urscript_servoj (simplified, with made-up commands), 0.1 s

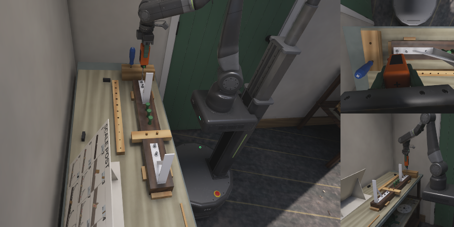R joints 19 24 91 -1 66 -24, 449 -203 255, -1 -1 -100, -9 100 0, 42. Torso joints 522. Base. Camera 645 829 871, -27 -67 -69, -96 21 17
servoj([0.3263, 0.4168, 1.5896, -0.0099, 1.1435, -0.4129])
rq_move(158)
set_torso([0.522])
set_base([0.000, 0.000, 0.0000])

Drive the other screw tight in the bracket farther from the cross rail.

servoj([0.3137, 0.3948, 1.5789, -0.0095, 1.1763, -0.3876])
rq_move(181)
set_base([0.000, 0.000, -0.0002])
